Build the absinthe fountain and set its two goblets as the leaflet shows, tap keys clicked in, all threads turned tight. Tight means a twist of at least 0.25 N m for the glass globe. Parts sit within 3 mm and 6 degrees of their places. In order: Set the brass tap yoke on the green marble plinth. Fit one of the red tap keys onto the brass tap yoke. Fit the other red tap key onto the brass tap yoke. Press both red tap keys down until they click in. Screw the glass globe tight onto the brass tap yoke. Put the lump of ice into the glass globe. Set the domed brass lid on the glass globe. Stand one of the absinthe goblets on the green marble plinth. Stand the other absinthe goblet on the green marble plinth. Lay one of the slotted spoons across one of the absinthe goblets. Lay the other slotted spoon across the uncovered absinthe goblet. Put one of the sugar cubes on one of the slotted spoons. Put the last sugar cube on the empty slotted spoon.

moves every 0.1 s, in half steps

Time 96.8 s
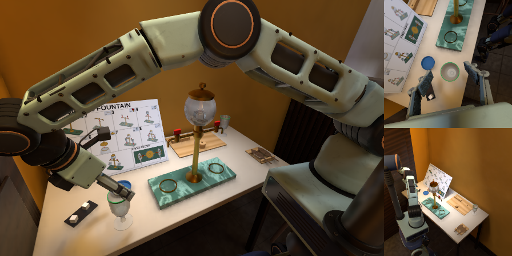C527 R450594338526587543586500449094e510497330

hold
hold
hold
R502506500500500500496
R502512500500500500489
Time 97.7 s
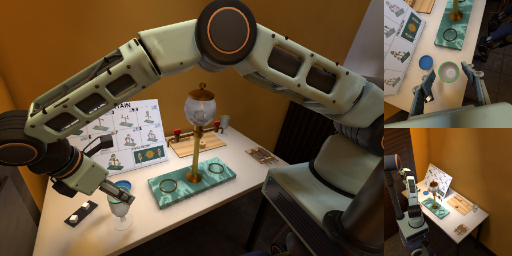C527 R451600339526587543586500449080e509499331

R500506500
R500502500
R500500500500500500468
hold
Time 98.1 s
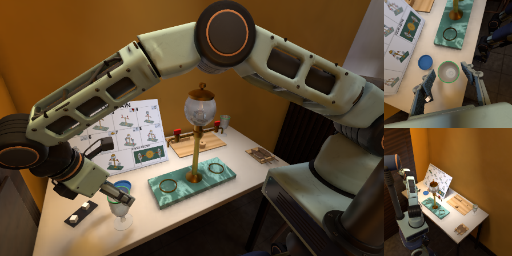C527 R451601339526587543586500449074e509499331

hold
hold
hold
hold
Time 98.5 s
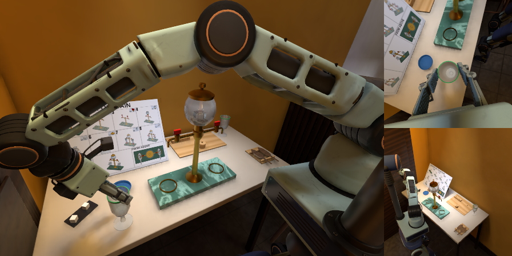C527 R451601338526587543586500449057e509499331

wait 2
R500494500
R500484500
R503470508
R507462519
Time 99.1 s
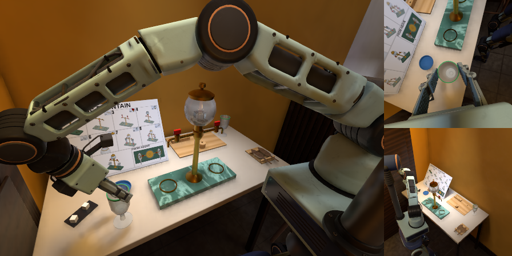C527 R451597339526587543586500449057e509497331

R516458541500498500500
R524458560
R529464581500498498500
R531474591500498498500e529458553
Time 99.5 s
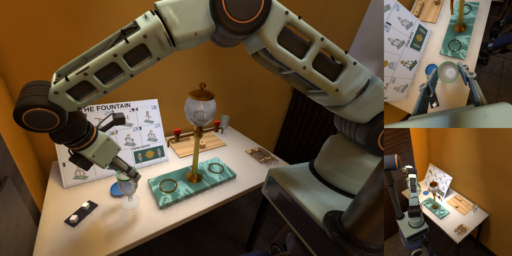C527 R455589351525587543587500450057e515487338

R535486594e530462555
R536494588500498500500
R532502569500496500500
R527508550
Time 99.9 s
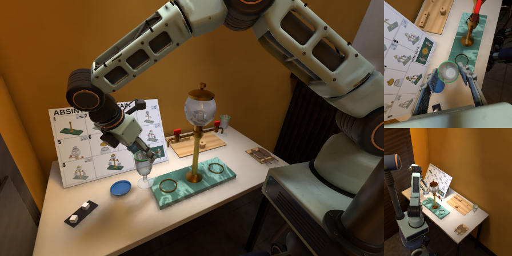C527 R463588370524587543588500452057e521480348

R520508529
R512504514
R508500503
hold
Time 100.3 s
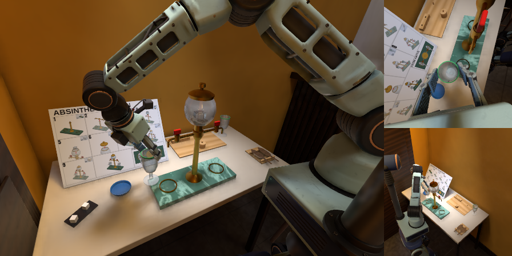C527 R466589374524587543588500452057e522478350

hold
hold
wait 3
R508500497
R523502497502500500500
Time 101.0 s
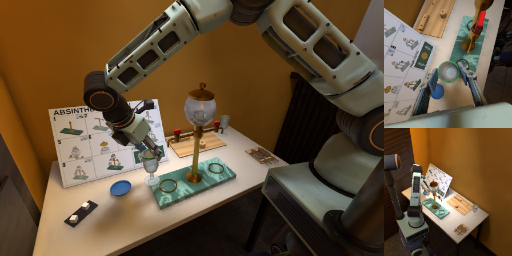C527 R467589373524587544588500452057e523478350

R541502496
R553502494
R558504492500500500500
R552506493
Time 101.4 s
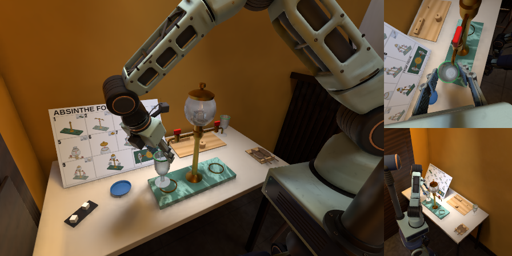C527 R479590372523587545588501453057e528471349

R533510497
R518512499
R508514499
R502514500
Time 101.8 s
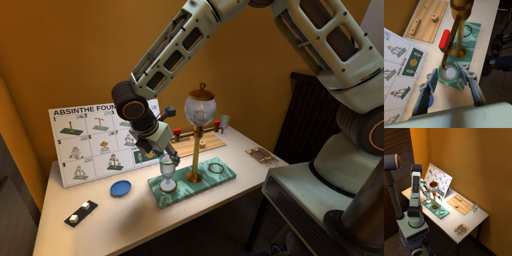C527 R482593372524587544588500452057e529470349

R500510500
R498506500
hold
hold
R500500500
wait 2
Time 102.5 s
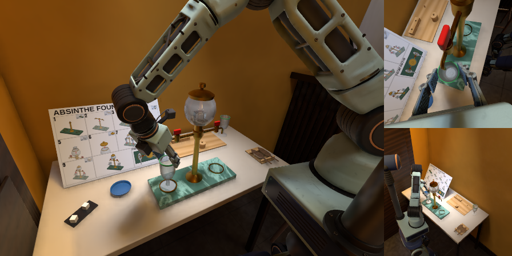C527 R482594372524587544588500452057e528471349

R500500500502500500518
hold
hold
hold
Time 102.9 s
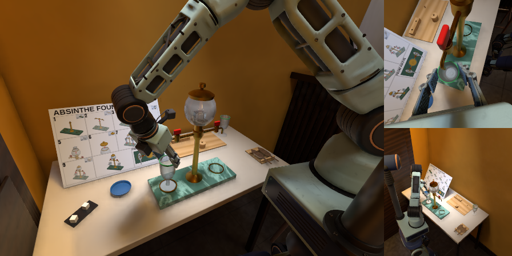C527 R482594372524586545588501452057e528471348

hold
hold
hold
hold
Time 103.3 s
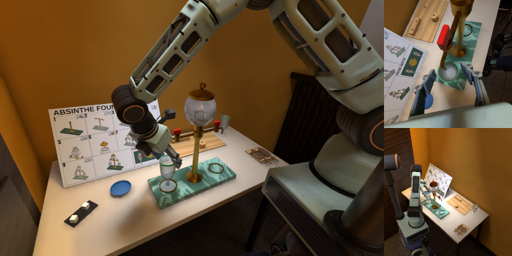C527 R482594372524586545588501452076e528471348

hold
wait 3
R499494496
R497484492
R492466487500498500500e514486500
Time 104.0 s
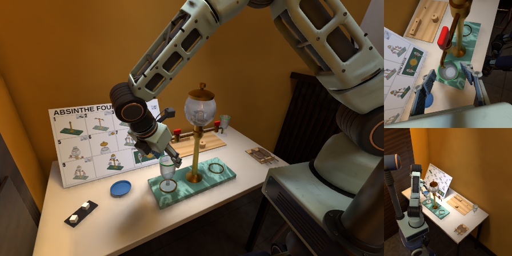C527 R482592370524586545588501452076e528470348

R488450484500494500500
R484430486498488500500
R482414487498482500503
R480402497500474500500
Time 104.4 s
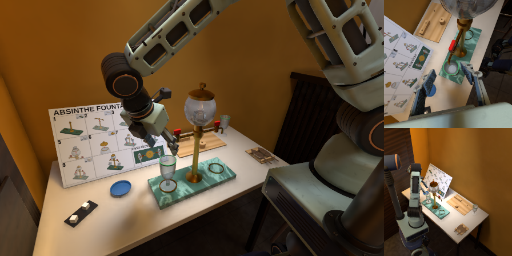C527 R478578368519587546592501460076e534464346

R481398507500468500505
R481398519500462500500
R481404532500458500500
R483412548500454498500
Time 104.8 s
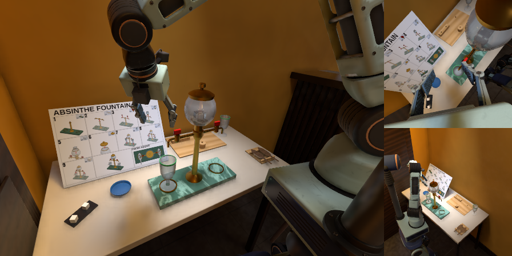C527 R473554373503587550600501491081e548454345

R489420563500452498504
R499436579500450500500
R509450588500448500500
R525468593500450498500
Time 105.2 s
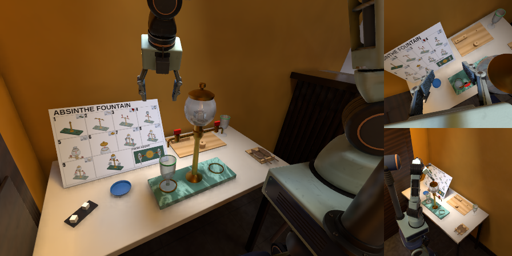C527 R473542388487587548597501524085e563447346

R535480594500454498503
R547492594500458500500
R557502591500462500500
R562510584502466500500
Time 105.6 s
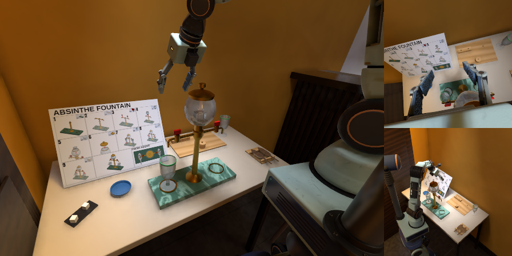C527 R485540410472587540583501556088e576443346

R565514580502470498504
R569520579500472498500
R571526579500474500500e532504533
R570530577502474500500
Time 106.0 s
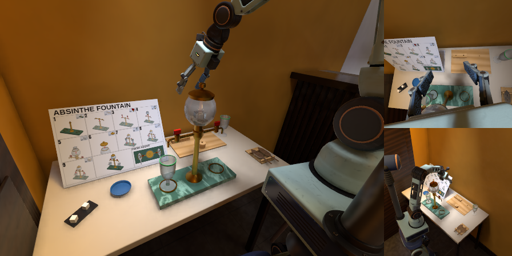C527 R499545427464587534570501571092e583443350

R570534577502476498500
R566536576500478498500
R564540576500478500503
R564544576502476500500
